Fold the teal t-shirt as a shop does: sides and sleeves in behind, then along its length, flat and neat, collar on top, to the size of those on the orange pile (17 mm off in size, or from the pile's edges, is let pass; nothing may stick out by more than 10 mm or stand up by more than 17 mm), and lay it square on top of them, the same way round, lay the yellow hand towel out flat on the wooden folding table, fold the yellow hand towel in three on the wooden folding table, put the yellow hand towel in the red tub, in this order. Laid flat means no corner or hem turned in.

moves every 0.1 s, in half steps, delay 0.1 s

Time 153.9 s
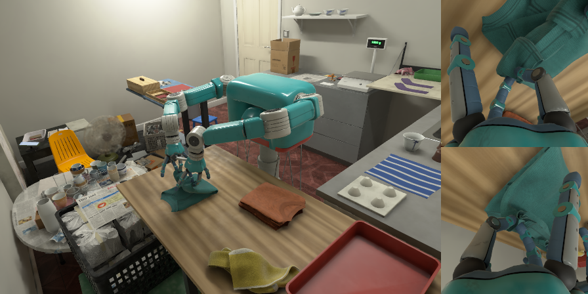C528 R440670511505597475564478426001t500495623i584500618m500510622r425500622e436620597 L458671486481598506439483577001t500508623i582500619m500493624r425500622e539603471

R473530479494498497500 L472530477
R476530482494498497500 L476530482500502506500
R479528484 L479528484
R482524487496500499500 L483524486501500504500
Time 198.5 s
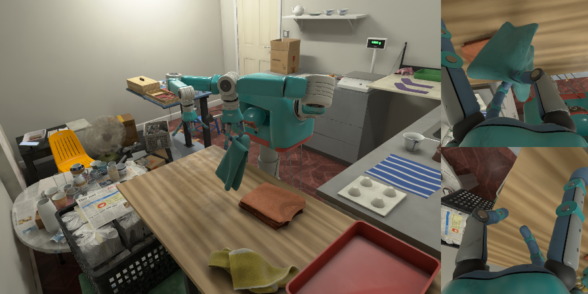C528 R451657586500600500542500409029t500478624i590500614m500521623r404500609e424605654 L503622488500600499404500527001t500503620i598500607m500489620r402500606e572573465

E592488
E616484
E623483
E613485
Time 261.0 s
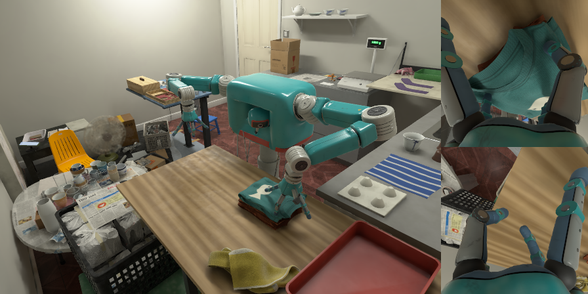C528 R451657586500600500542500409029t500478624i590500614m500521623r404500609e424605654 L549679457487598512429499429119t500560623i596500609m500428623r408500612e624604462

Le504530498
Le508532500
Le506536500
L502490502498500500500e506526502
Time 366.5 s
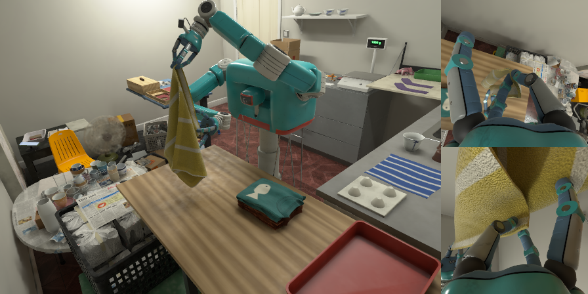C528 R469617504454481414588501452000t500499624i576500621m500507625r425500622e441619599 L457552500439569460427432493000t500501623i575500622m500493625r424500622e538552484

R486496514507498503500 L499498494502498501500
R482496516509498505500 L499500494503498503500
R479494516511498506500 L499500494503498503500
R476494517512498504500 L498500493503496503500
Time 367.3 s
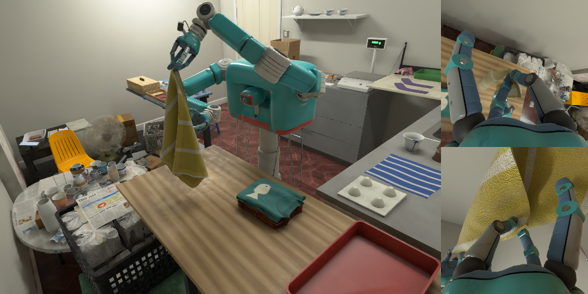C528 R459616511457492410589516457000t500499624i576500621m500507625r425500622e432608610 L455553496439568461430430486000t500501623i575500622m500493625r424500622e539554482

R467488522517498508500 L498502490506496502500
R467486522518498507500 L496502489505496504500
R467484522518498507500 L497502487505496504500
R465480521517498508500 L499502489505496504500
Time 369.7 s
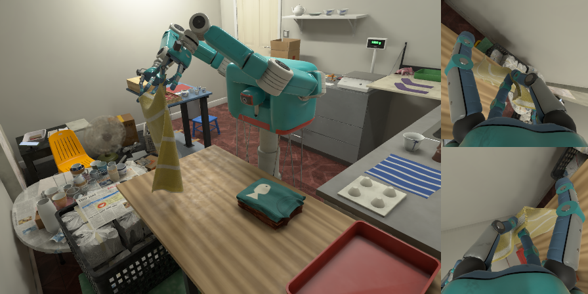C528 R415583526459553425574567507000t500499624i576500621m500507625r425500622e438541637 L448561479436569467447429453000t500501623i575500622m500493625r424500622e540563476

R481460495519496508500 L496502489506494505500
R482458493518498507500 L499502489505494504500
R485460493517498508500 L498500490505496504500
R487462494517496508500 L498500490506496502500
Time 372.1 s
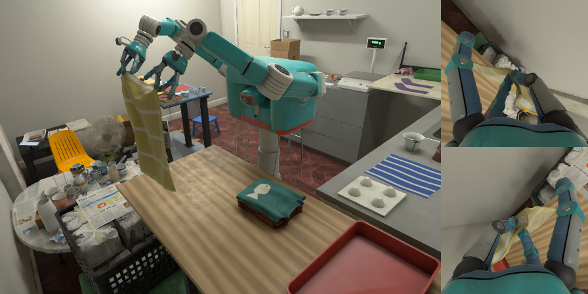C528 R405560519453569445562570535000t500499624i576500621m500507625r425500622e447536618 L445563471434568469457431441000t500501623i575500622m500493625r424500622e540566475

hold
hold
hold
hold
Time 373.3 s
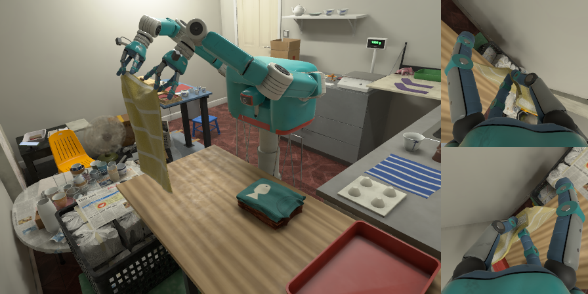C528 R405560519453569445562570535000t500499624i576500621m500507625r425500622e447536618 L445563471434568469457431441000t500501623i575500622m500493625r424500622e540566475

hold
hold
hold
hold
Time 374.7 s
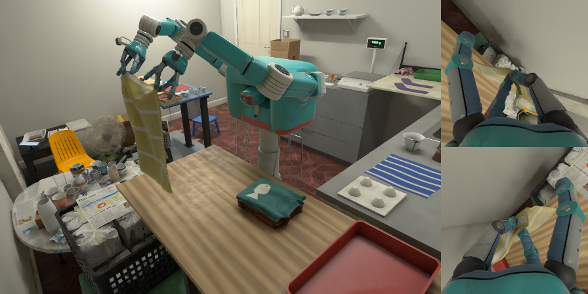C528 R405560519453569445562570535000t500499624i576500621m500507625r425500622e447536618 L445563471434568469457431441000t500501623i575500622m500493625r424500622e540566475

E500575
E500601
E500611
E500600
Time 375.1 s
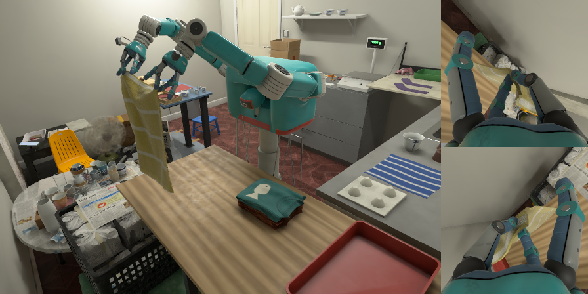C528 R405560519453569445562570535000t500499624i576500621m500507625r425500622e447536618 L445563471434568469457431441000t500501623i575500622m500493625r424500622e540566475

E500571
hold
hold
hold
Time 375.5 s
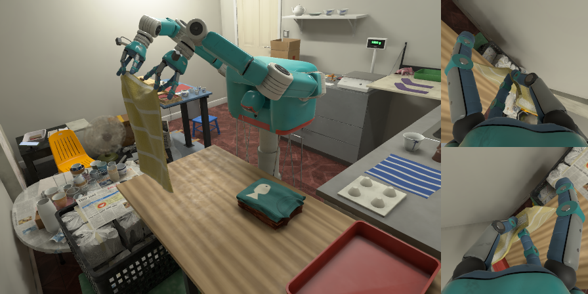C528 R405560519453569445562570535000t500499624i576500621m500507625r425500622e447536618 L445563471434568469457431441000t500501623i575500622m500493625r424500622e540566475

hold
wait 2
L502498501
R496500502 L497502500
R489504501503500500500 L490506500501500498500
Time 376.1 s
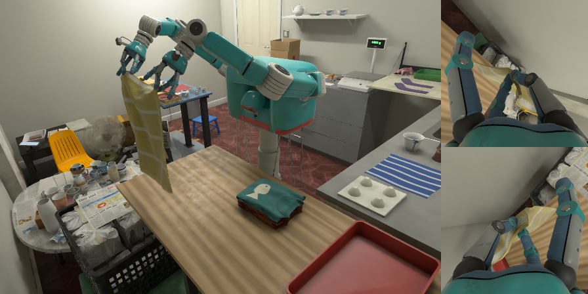C528 R404560519453569445562570535000t500499624i576500621m500507625r425500622e447536618 L444564471434568469457431441000t500501623i575500622m500493625r424500622e539566475

R486508501 L486508499500500497500
R484510500 L486508499
R486510501503500500500 L487512500500500497500
R487512500 L487514500
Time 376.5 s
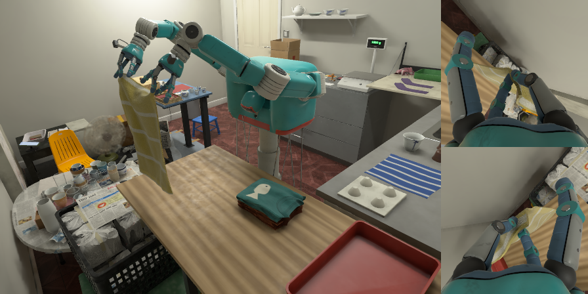C528 R401563519454570446563569536000t500499624i576500621m500507625r425500622e446537617 L441566471435569469456432441000t500501623i575500622m500493625r424500622e538566477

R486516501 L487516500
R485518503503500500500 L487520500500502497500
R487520503 L487522500
R490524502503498500500 L489522501500500497500
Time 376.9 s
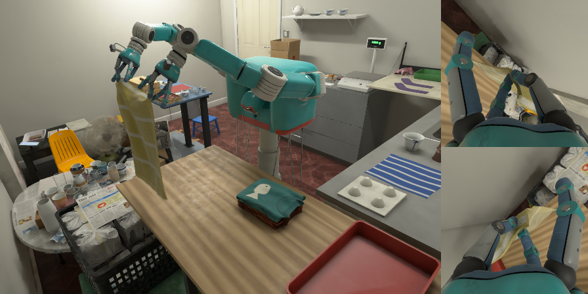C528 R397568519454572448563568538000t500499624i576500621m500507625r425500622e444541615 L437572470436571469454433442000t500501623i575500622m500493625r424500622e535568479

R490526502 L492526501500500497500
R492526504501500498500 L493528502500500497500
R495530503504500498500 L496532502500500497500
R497534503504500498500 L499534502501500496500
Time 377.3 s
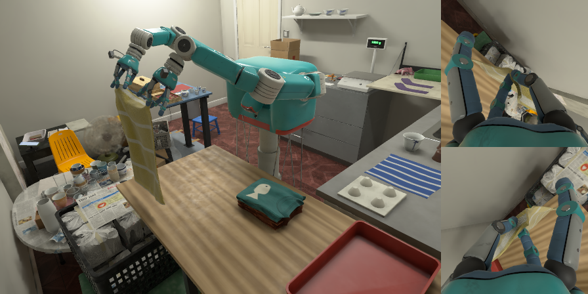C528 R395574520455573449563566540000t500499624i576500621m500507625r425500622e442543615 L436578471438572469452434442000t500501623i575500622m500493625r424500622e534571479

R502540504e495506503 L502538504
R502544507501500498500e493506505 L502544507503502497500
R504546508503498497500e491510505 L505548507503502497500
R505550509 L505550507503502497500
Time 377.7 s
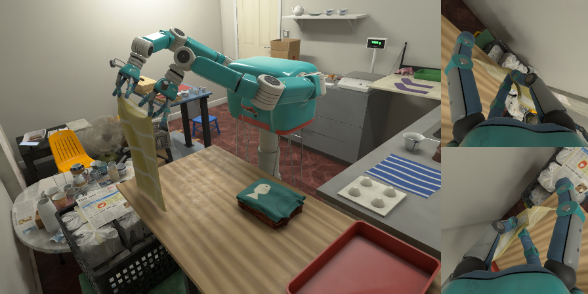C528 R395584520457575450564565541000t500499624i576500621m500507625r425500622e440545616 L436588471440574471450436441000t500501623i575500622m500493625r424500622e534577477

R510552510503500497500 L508552509503500497500
R513552513504500495500 L513552513501500496500
R519550518505500497500 L521550519501500496500
R527550524504500498500 L527552524501502496500
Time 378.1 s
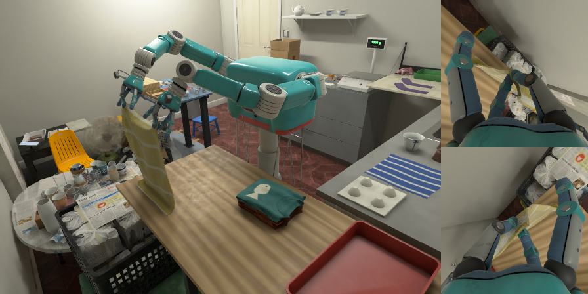C528 R397595522458577452566562542000t500499624i576500621m500507625r425500622e438547618 L437599473441576472448438441000t500501623i575500622m500493625r424500622e535582475

R537550530504498498500e498492522 L536552529502502494500
R544552535504498498500e500488523 L542552534502500494500
R549552537504500498500e500490523 L548552539501500496500
R553552540503500497500e500492523 L551552542501500496500
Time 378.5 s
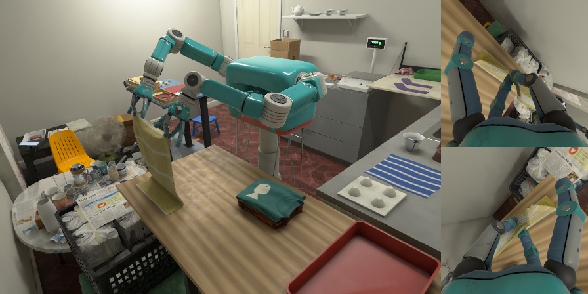C528 R406608530460579454566560545000t500499624i576500621m500507625r425500622e438546624 L446612481444578473446441441000t500501623i575500622m500493625r424500622e541591470

R556552542504500495500 L554554544502502494500
R558552547505498497500 L556554545502502494500
R559554548505498497500 L558554547502500494500e520540491
R559554548 L558554547502500494500e522544492
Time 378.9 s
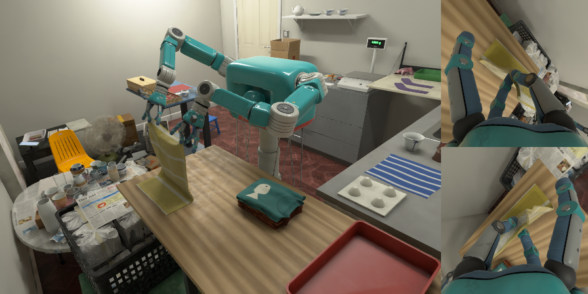C528 R418621540462582456568557547000t500499624i576500621m500507625r425500622e437545628 L458625490447581474443444440000t500501623i575500622m500493625r424500622e546599467

R557554544504500498500 L556554545502502494500
R554554541505500497500 L553552543502502494500
R553554540505500497500 L550554540501500493500
R550554540505500497500 L547554538501500493500
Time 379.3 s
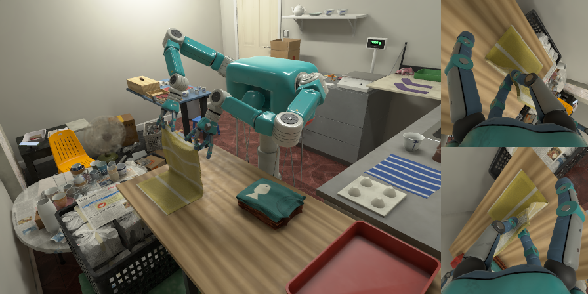C528 R430633549464584459569554549000t500499624i576500621m500507625r425500622e435548629 L470637499450583476440447440000t500501623i575500622m500493625r424500622e550607466

R548554539507498495500 L544552538502502491500
R547554538507498495500 L545552539502502491500
R547552538508500496500e491524482 L547552538502500491500
R548554539508500496500e492526478 L545552536502500491500
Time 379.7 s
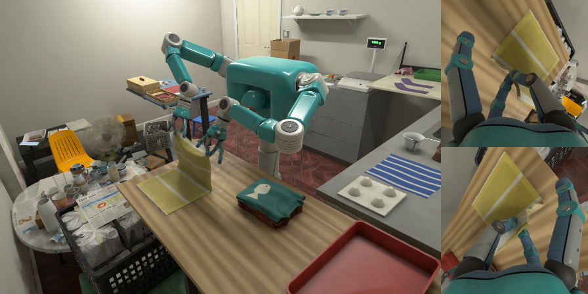C528 R440645557466587463570549552000t500499624i576500621m500507625r425500622e433553627 L479649507455586477437451440000t500501623i575500622m500493625r424500622e552614467

R547552538505500497500 L545550536501502493500
R547550538505500497500 L544548538501502493500
R545548536507498495500 L542546537502500491500
R545548536508498496500 L542546534502500491500
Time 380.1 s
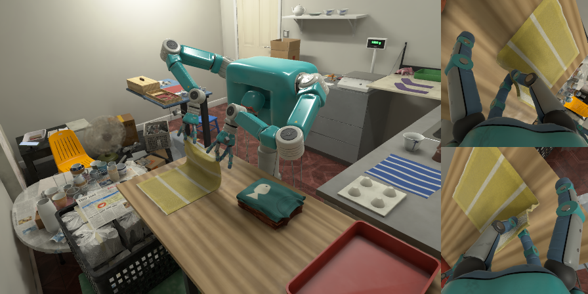C528 R448656564469589466571546554000t500499624i576500621m500507625r425500622e431558624 L487659514459588478434454440000t500501623i575500622m500493625r424500622e553620469

R544546535507500498500 L540544533501500493500
R543544532505500497500 L539540531501500493500e502522510
R540542533505500497500 L539538531502500491500e496504505
R540540533507500495500 L536536532503502493500e493500505
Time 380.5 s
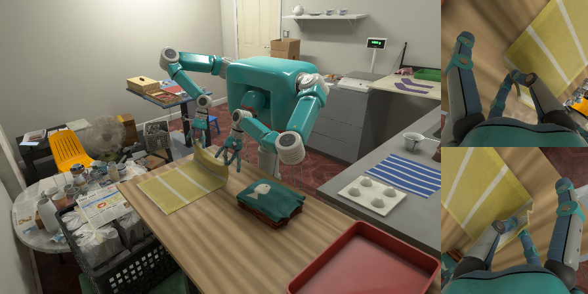C528 R457666572471591470572541556000t500499624i576500621m500507625r425500622e429568620 L496669521464591479432459440000t500501623i575500622m500493625r424500622e554626471

R539538531507498495500 L535534530503502493500e498512509
R537538530508498496500 L534534528502500491500e500522513
R536534529508500496500 L533530526502500491500e494512511
R534530528507500495500 L531528525502500491500e487498507
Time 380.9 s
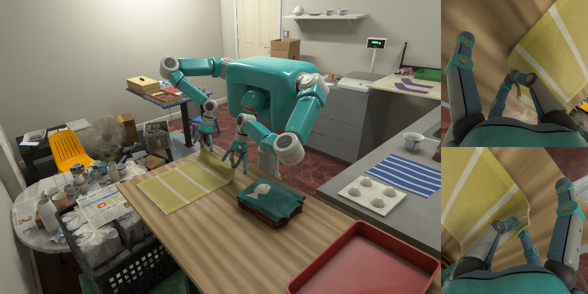C528 R465675578474593475573536559000t500499624i576500621m500507625r425500622e428577615 L503677527469593480429464439000t500501624i575500622m500493625r424500622e553628473

R533528526505500497500 L530524524502500491500e490502510
R530524524505500497500 L526522521501500493500e497514510
R526520521505500497500 L525518520502500494500
R526518519505500497500 L525516520502500494500
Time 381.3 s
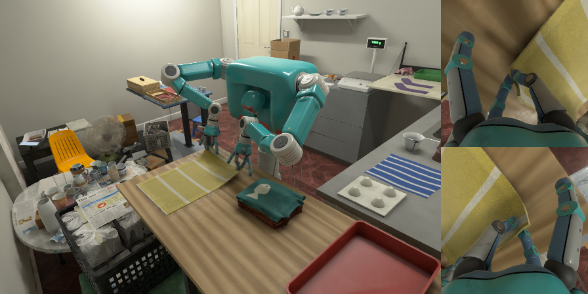C528 R472681584477595479574531560000t500499624i576500621m500507625r425500622e429586611 L509682532475595481427468439000t500501624i575500622m500493625r424500622e552629475

R523514519505500497500 L522512518502500494500
R522512518505500497500 L520510516502500494500
R519510515504500495500 L519508515502500494500e496504505
R517508514504500495500 L517508514502500494500e492496504
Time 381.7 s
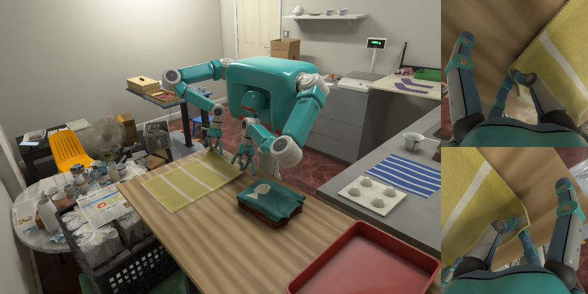C528 R477685588479596483575527561000t500499624i576500621m500507625r425500622e430592609 L514686536479596483426473439000t500501624i575500622m500493625r424500622e552633477

R516506513 L513506513503500497500e490492502
R514504511504500498500 L511504509503500497500e492492501
Rm500461461 L508502506e494494501
R503498503
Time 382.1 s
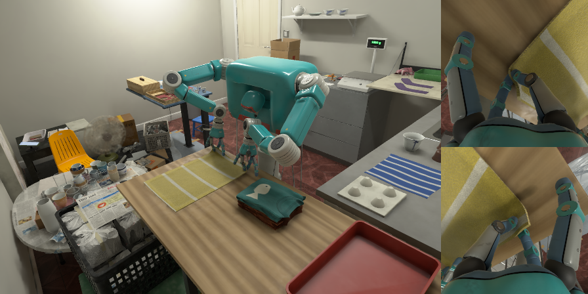C528 R480686590481597485575524562000t500499624i576500621m500507625r425500622e430594608 L517687538481597485425476438000t500501624i575500622m500493625r424500622e550632478

hold
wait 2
R503498503501500498500t500524480i501500500m500465467r498500499 Lt500476480i502500499m500536467r499500499
R505498504t500504493i509500496m500486487r491500495 L505496504501500498500t500496493i510500495m500515486r490500495
R505498504501500496500t500481499i515500491m500517498r486500492 L506496505t500520499i516500491m500484498r485500491
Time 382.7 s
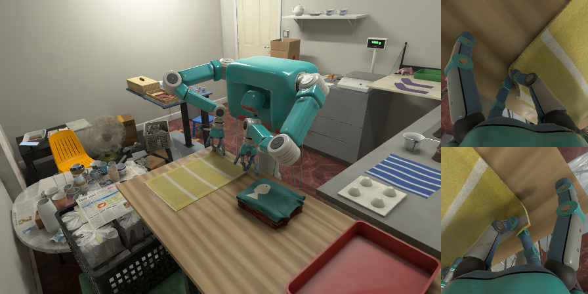C528 R480686590481597486575523562000t500499624i576500621m500507625r424500622e430594608 L517687538481597485425476438000t500501624i575500622m500493625r424500622e550631478

R505498504502500494500t500470501i516500490m500527499r484500490 L506498505501500498500t500530501i515500491m500474499r482500488
R505496504t500471500i513500491m500531499r486500490 L505498504t500528500i511500492m500468499
R505496504503500497500t500479500m500521501 L506496505501500498500t500520500i508500493m500478501r492500494
R505496504t500491499m500509500 L506496505t500508499m500490500r496500497
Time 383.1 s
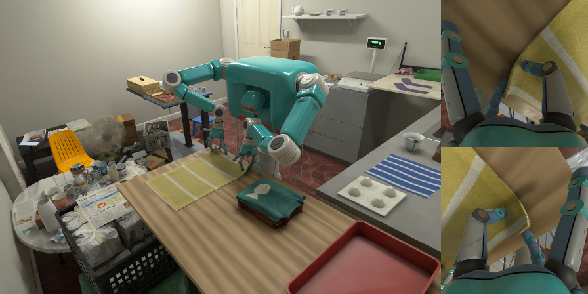C528 R481686591484598487576520562047t500470623i594500611m500531623r407500611e430594609 L518687539483597486425478438046t500530623i592500612m500470623r406500611e550632478

R505498504503500497500t500497500 L506496505501500498500t500503500i504500497
R506498505504498495500i502500498m500499500 L506496505503500497500i502500499m500501500
R505496504504498495500 L506496505504500495500
R506496505505500494500 L509496505505500494500
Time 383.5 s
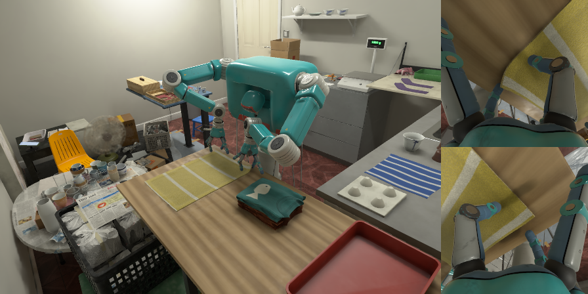C528 R482686591487599489576517563057t500465623i595500610m500535623r404500609e430593609 L519687540484598487424479438057t500535623i597500608m500465623r404500608e550632478

R506496505505500494500 L508496506505500494500
R506494505505500494500 L508494506505500494500
R505492504505500494500 L508494506505500494500
R505492504505500494500 L508494506505500494500
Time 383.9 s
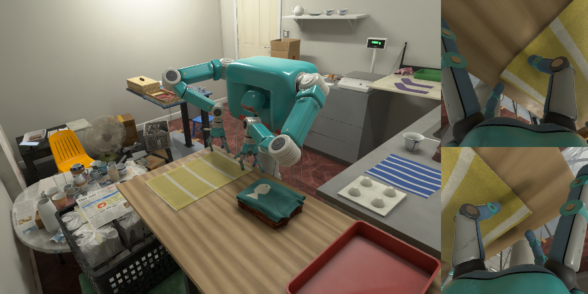C528 R483686592491599492576511564056t500465623i595500610m500535623r404500609e429591610 L520686541489599491424485437056t500535623i596500609m500465623r404500608e551632478

R503492503505500494500 L506492505505500494500
R503490503505500494500 L506488505505500494500
R502488501506500492500 L503486505505500494500
R502484501506500492500 L503484505506500492500
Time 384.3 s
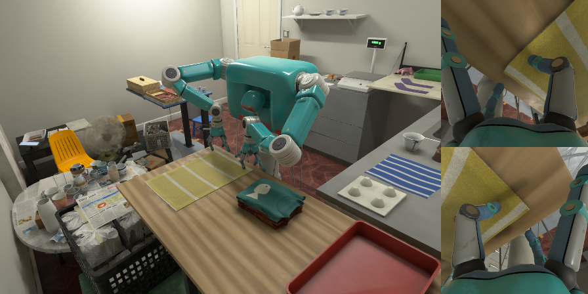C528 R483684593496600496577505564056t500465623i595500610m500535623r404500609e429588610 L522685543493600494423491437056t500535623i596500609m500465623r404500608e551632477

R502480501506500492500 L502480504506500492500
R502478501505500494500 L502478501506500492500
R500476497504500495500 L500476503505500494500
R498472496504500495500 L499474502505500494500
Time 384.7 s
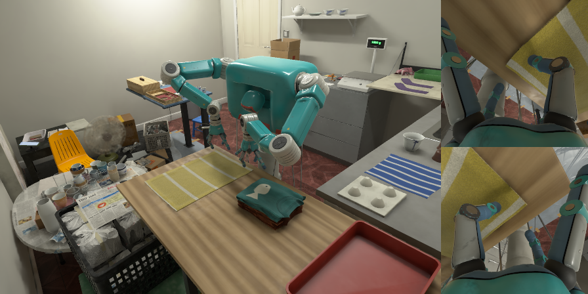C528 R484681593502600501577498564056t500465623i595500610m500535623r404500609e429582611 L522681543499600499423499436056t500535623i596500609m500465623r404500608e551631477

R495470493504500495500 L496470502505500494500
R493468492503500497500 L494468501505500494500
R492468491503500497500 L494468501505500494500
R495478496 L497478500
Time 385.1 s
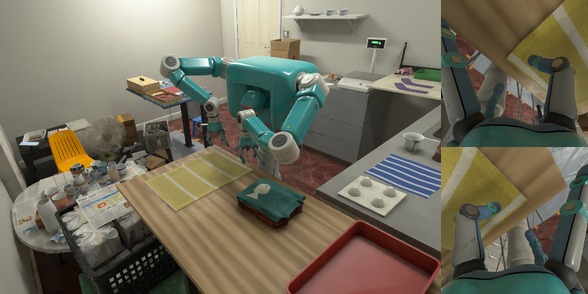C528 R483675592505600503577494564056t500465623i595500610m500535623r404500609e430574612 L521676544504600503423505437056t500535623i596500609m500465623r404500608e549628476

R498490499
hold
hold
hold
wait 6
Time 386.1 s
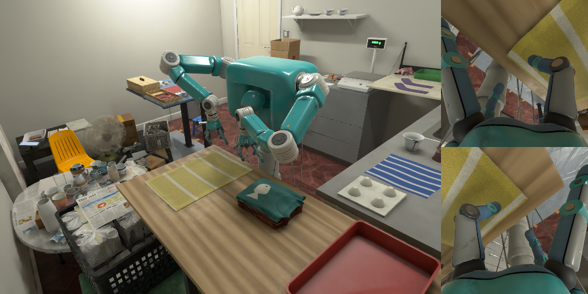C528 R482672591506600504577493564056t500465623i595500610m500535623r404500609e430571613 L521673543505600504423507437056t500535623i596500609m500465623r404500608e549627476

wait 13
R499506502t500504500m500497500 L498504499499500502500t500497500m500504500
R496512502497500503500t500511500m500489500 L497512497t500489500m500511500
R496520502t500511500m500489500 L497520497497500503500t500489500m500511500
R495524503498502506500t500503499i501500499m500495499 L497524497496500505500t500497499m500504499
R493528502498502506500t500512495i499500500m500482493r502500502 L497528497496500505500t500488496i498500502m500518493r502500502
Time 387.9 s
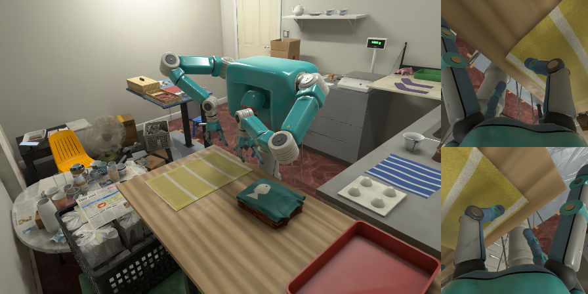C528 R481675591505600503577495564041t500473623i595500610m500528623r404500609e430574613 L520676543504600503423505437041t500527623i596500609m500473623r404500608e549628476

R496530502496500505500t500501500i502500498m500498500r499500500 L497528497496500505500t500499500i500500499m500502500r501500500
R497530500496500505500t500511497i501500499m500486495r502500502 L498530499496500505500t500489497i499500501m500515495r502500501
R497528500t500497503i504500496m500505504r499500499 L498528499t500502502i501500499m500495503r499500499
R500524500t500503499i503500498m500494498r501500501 L500526500t500496499i501500499m500506498r498500499
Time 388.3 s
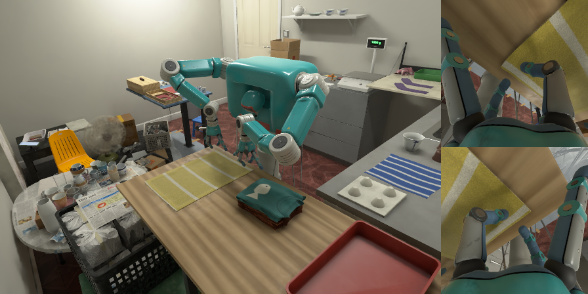C528 R480683591500600501577499563022t500481621i593500612m500517620r405500609e429583612 L519684542501600500423500436022t500519621i594500610m500484620r407500612e551631477

R500520500t500495502m500507503r499500499 L500520500t500505502i502500498m500493503r498500498
R502512501i503500497m500505502 L500510500i502500498r497500497
Rt500497502 Li503500497m500494503
L502498501t500501501
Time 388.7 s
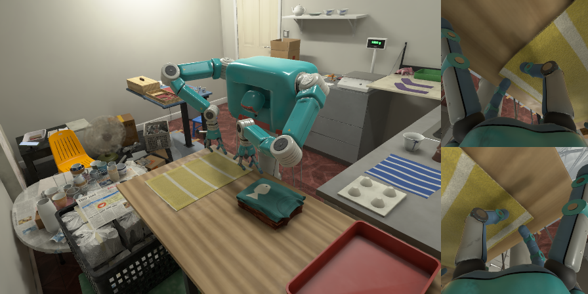C528 R479687591500600500577499563028t500478622i595500610m500520622r404500609e429586611 L519687542500600500423500436027t500521622i594500611m500481622r406500610e552632477

hold
Li502500498
R500502500499500502500 L502504501
R500508500 L502508501499500502500
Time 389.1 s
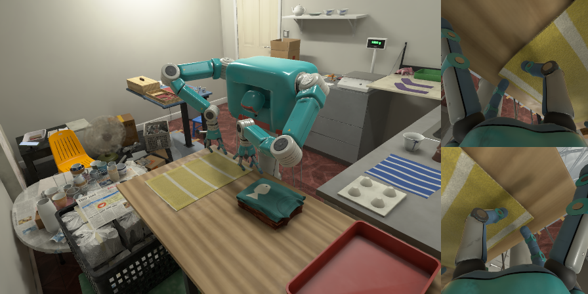C528 R479687591500600500577500563031t500477623i596500609m500522623r404500609e429586611 L519687542500600500423500436031t500522623i594500610m500478623r404500608e552632477

R502510501 L500510503
R500508503 L500508503
hold
hold
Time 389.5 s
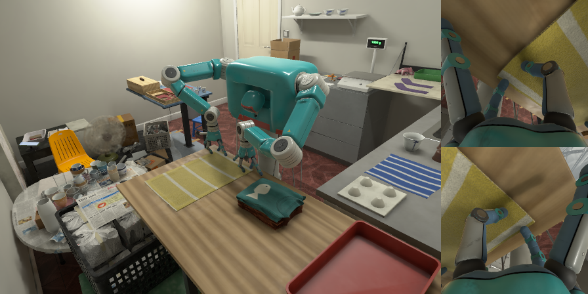C528 R479689591500600500577500563031t500477623i596500609m500522623r404500609e429588611 L519690542500600500423500436031t500522623i594500611m500478623r404500608e552634478

hold
R501502498 L503502500
R503504500500498500500 L501506498502500501500
R503502500
hold
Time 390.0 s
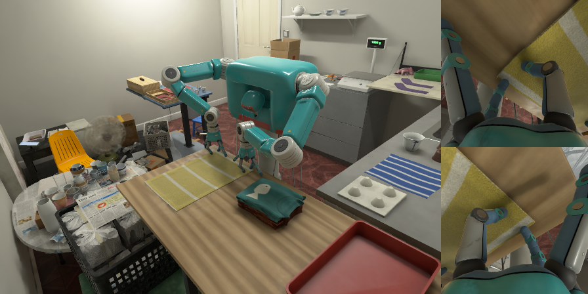C528 R479690591500600500577500564031t500477623i596500609m500522623r404500609e429589611 L519691542499600500423500436031t500522623i594500611m500478623r404500608e553634477

Lt500501500m500499500
hold
Rt500505500m500496500 Lt500497500m500504500
R500502500m500495500 L501502498500500497500t500496500
R500504500500502500500t500506500m500495500 L501504498
